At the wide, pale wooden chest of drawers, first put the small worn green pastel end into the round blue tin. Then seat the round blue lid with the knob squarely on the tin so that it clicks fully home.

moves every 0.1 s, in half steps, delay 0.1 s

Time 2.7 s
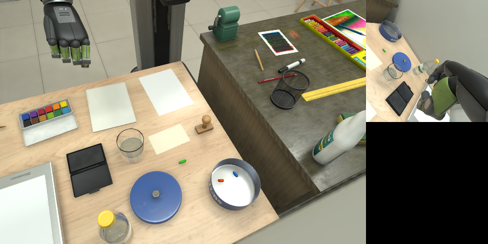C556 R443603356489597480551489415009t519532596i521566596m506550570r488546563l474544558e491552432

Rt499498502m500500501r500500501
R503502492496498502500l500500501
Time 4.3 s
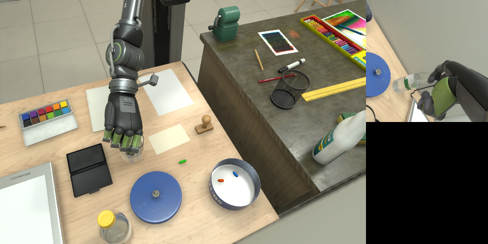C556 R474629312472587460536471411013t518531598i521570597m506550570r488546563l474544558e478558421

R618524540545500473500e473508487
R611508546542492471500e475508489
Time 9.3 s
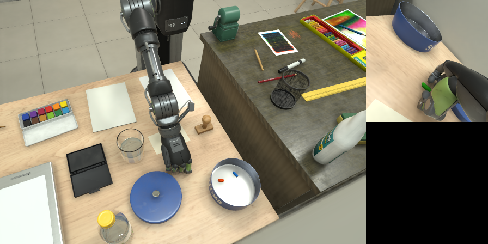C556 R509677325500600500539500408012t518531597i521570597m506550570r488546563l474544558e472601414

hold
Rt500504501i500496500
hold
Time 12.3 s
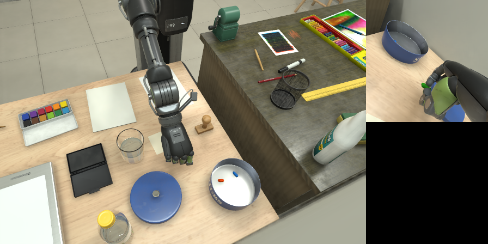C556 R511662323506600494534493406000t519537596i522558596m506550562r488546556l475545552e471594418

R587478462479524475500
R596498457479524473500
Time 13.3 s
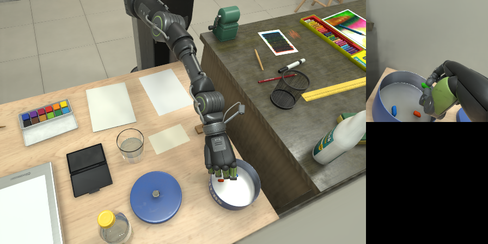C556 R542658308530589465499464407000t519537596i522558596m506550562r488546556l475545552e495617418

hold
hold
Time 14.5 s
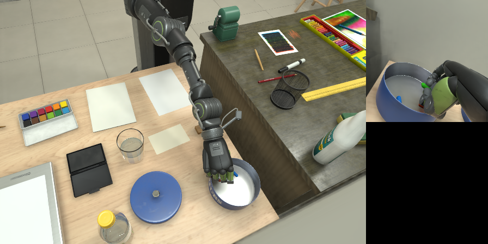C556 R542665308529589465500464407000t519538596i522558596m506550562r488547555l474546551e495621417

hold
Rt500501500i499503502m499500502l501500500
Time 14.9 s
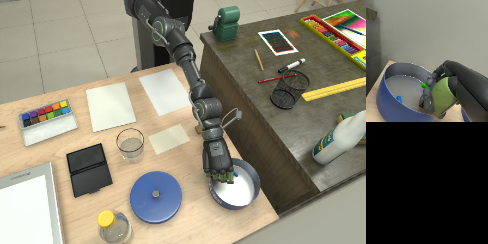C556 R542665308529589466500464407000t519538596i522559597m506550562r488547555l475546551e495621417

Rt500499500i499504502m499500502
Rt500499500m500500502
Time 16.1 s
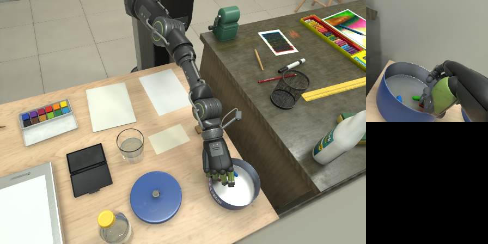C556 R542665308529589466500464407007t519539596i522573604m505551571r488547555l475546551e495621417

R500460502i499514501m500504508
R496440502i500514499m500505508
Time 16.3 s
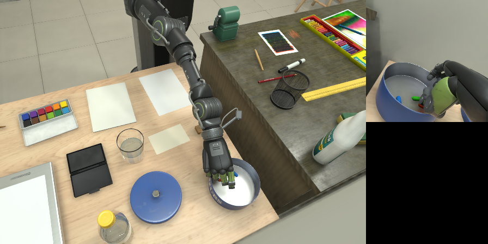C556 R542664308529589466499464407013t519538596i522583606m505552577r488547555l475546551e495620417

R484440500500504504500i502509500m500506508
R452458498501512510500i503505501m500506508
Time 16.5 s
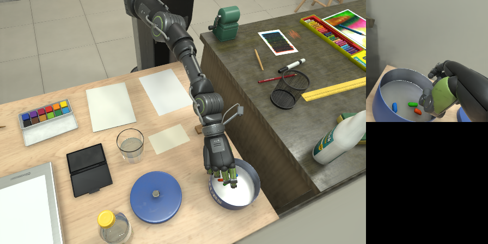C556 R542658308529589465499464407019t519538596i521591605m505555581r488547555l475546551e495617418

R420478495502518518500i503501502m500507507
R398492494501524522500i502500502m500508507
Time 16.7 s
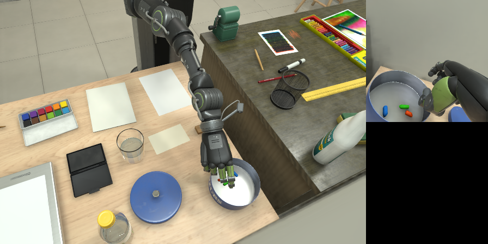C556 R536655308524590465497464407023t519538596i523594606m505559586r488547555l475546551e495613419

R394498493501524522500i501502501m500509507
R394504493501524522500i501503501m500509506
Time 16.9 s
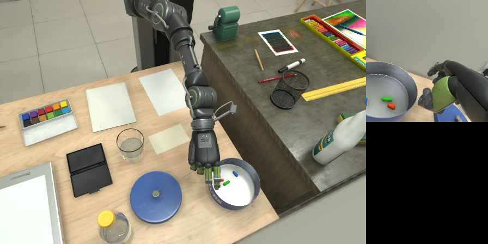C556 R526654307515592464492464407025t519538596i525594607m505564590r488547555l475546551e495609420

R396508494503524523500i501504500m500510506
R402516494503524523500m500511505
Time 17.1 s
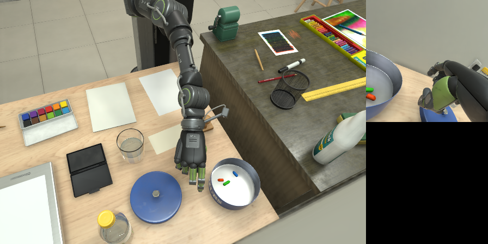C556 R516655306506593463488464407029t519538596i525596608m505569594r488547555l475546551e495607421

R404522495501524522500i500504500m500511504
R406528495501524522500m500512503
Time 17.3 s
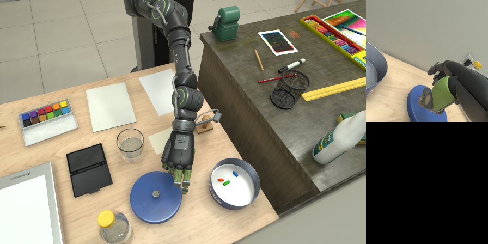C556 R506657306496593465483465408032t519539597i526598607m505576598r488547555l475546551e495607421

R412528494502522520500i500503500m500512503
R442520497500514514500i500504500m500510502
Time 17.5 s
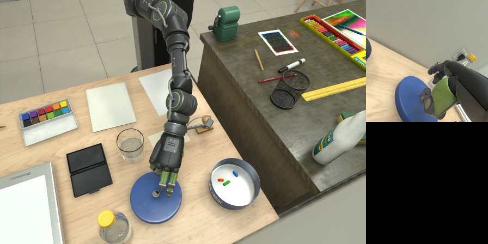C556 R497660305487593466478464409037t519538596i525601608m505583600r488547555l475546551e496609420

Ri500504499m500507502
Ri500505499m500505502
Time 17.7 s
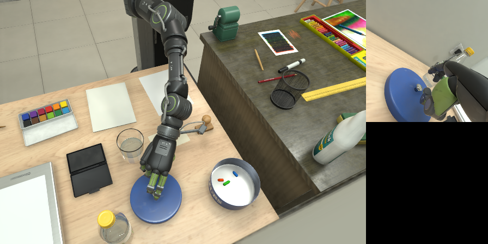C556 R492662304482593467476463410042t519538596i525603607m505589601r488547555l475546551e495612419

R502496502i501505498m500504502
Rm500504502
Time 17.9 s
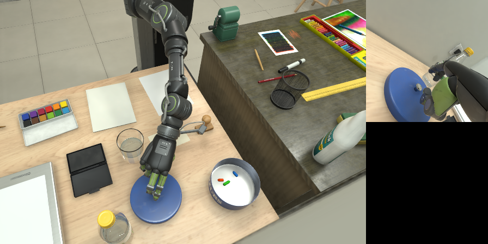C556 R492662305481592466476463410045t519538596i526606607m505592602r488547555l475546551e495612419

Rt500503510i499494503m501494504
Rt499509508i499494503m501494504
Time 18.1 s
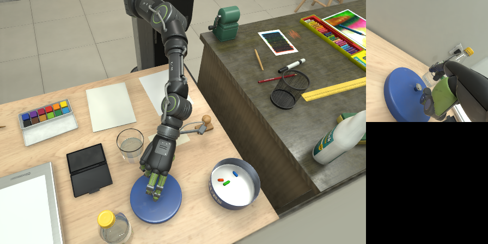C556 R492662304481592466476463410047t519538596i526608606m505594604r488547555l475546551e495612419

Rt499509507i499494503m501494504
Rt499508506i499495502m500495503
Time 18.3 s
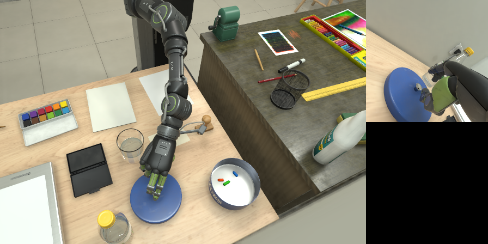C556 R492662304481592466476463410038t518542604i525603608m506589607r488547555l475546551e495612419

Rt500508504i500497501m500497503
Rt501507503m500499503
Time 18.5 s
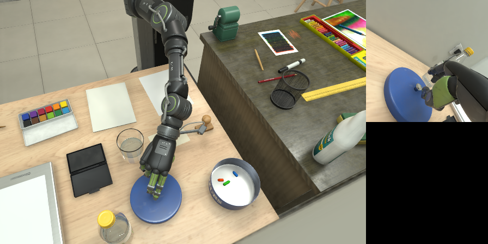C556 R492662304481592466476463410032t518546607i525601609m506587608r488547555l475546551e495612419

Rt502512499m500502502
Rm500504502
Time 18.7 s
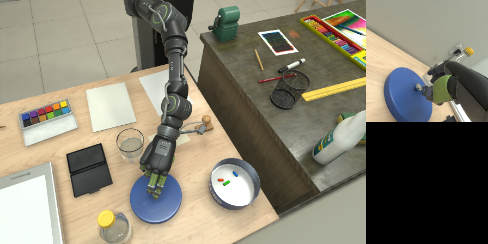C556 R492662304481592466476463410026t518550609i525600610m506586610r488547555l475546551e495612419

Rt502507498m500504502
Rm500504502
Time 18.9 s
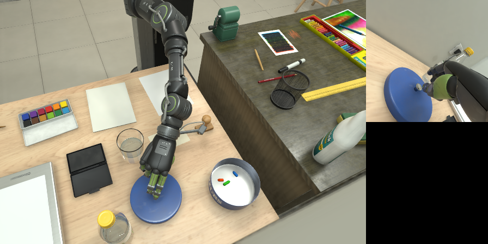C556 R492662304481592466476463410021t519557608i525600610m506589611r488547555l475546551e495612419

Rm500504501
Rm500505501
Rm500505501
R502500502t500501500i500498501m500502501
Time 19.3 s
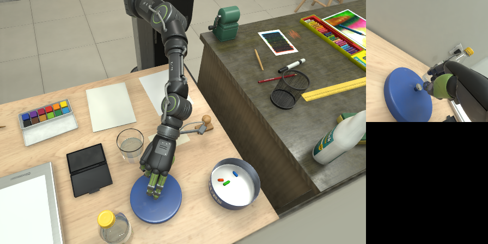C556 R492662304482592466476463410022t520559607i525600610m506594613r488547555l475546551e495612419

R502516502m500502501
R502532504m500502500
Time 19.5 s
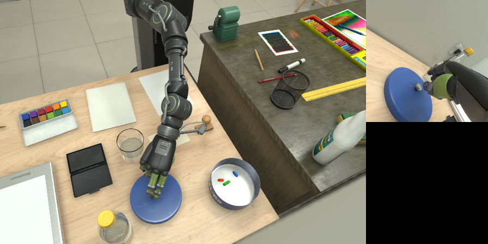C556 R492662304482592466476463410022t520559607i525599610m506596614r488547555l475546551e495612419

R502536504i500501500m500503500
R502528502m500503500
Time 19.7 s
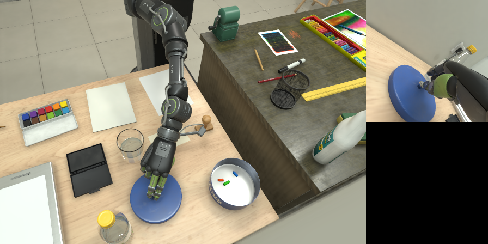C556 R492666305482592466476463410022t520559607i525598610m506597614r488547555l475546551e496614419

R500518502
R500518502
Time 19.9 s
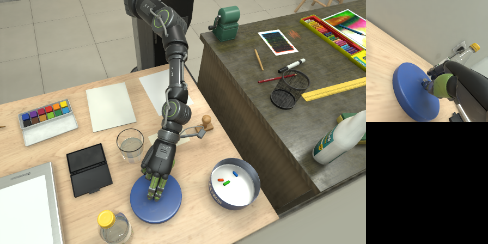C556 R492668305482592466476463410023t520560607i525599610m506599614r488547555l475546551e496615419

R500518502
R502518502
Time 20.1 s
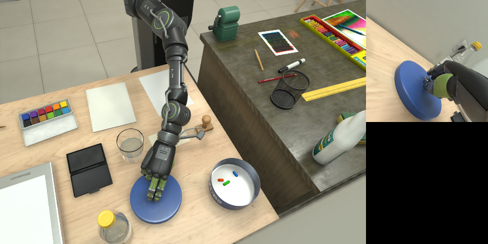C556 R492670305481592466476463410023t520560606i525599610m506600614r488547555l475546551e496617419

R500514502t500499500
R500512500t500495502
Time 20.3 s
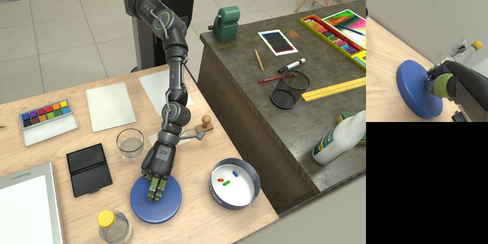C556 R492671305482592466476462411020t520562605i525599610m506600614r488547555l475546551e496618419

Rt500492503
Rt501492503
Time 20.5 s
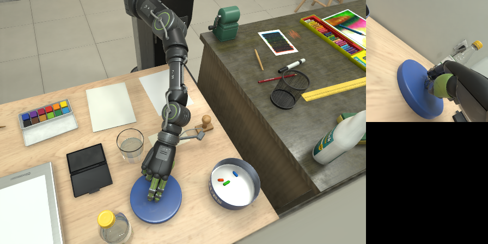C556 R492671305482592466476462411020t521563604i525599610m506600614r488547555l475546551e496618419

Rt502492503
Rt503496503i500494502m500494500
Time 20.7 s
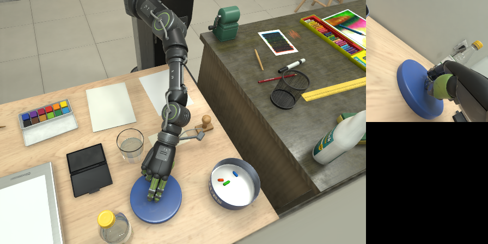C556 R492671305482592466476462411021t521562603i525599610m506600614r488547555l475546551e496618419

Rt504504498i501494502
Rt506514489i501494502
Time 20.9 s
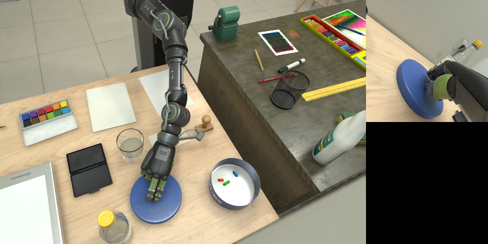C556 R492671305481592466476462411019t522562603i525597611m506597614r488547555l475546551e496618418

Rt504514488i501493502m500497500
Rt502514487m500497500
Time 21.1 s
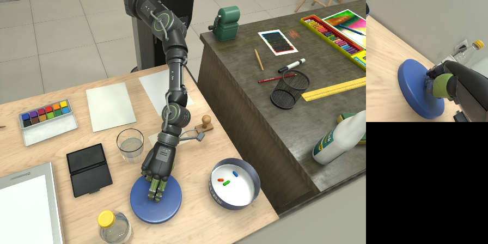C556 R492672305482592466476462411010t526569599i526596611m506594614r488547555l475546551e496618418

Rt501513486m501495500
Rm501494501
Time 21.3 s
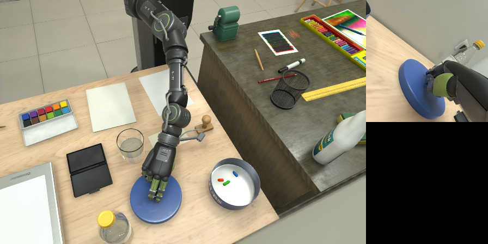C556 R492672305482592466476462410007t526572596i527595611m506594614r488547555l475546551e496618418

Rt501513486m502493501
Ri499494501
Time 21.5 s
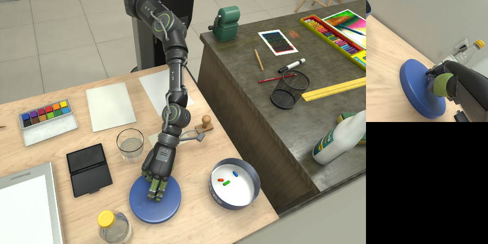C556 R492672305481592466476462410006t525573596i527594612m505595614r488547555l475546551e496619418

Rt502512486m503491500
hold
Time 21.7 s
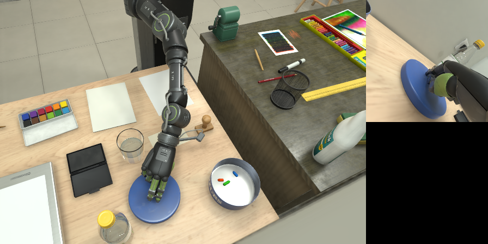C556 R492672305481592466476462410005t523574595i527593612m505596614r488547555l475546551e496619418

hold
R502490502t506511486i499494501
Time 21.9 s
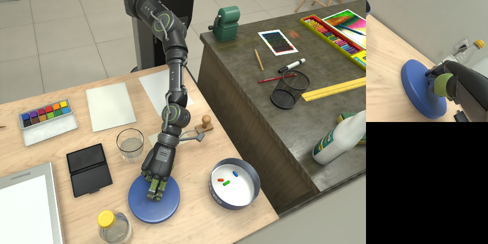C556 R492672305481592466476462410005t523574595i527592612m505596614r488547555l475546551e496619418

R502484502
R502478502t506511486
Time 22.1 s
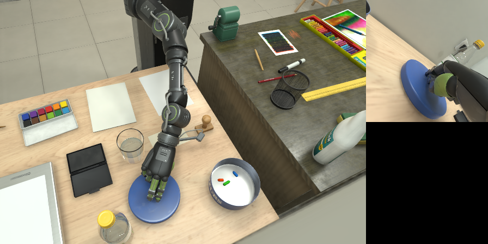C556 R492672305481592466476462410004t524573595i528592612m506596614r488547555l475546551e496618418

R500476502
R500464502
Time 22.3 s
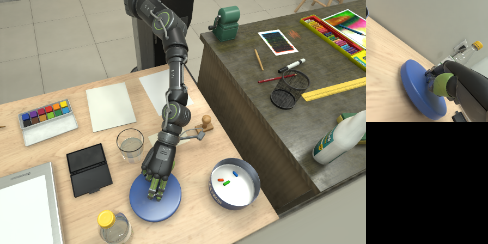C556 R492670305481592466476462410002t526574595i528591612m506593614r488547555l475546551e496617419

R500450502t502511487i498494501m502496500
R500432502i499494501
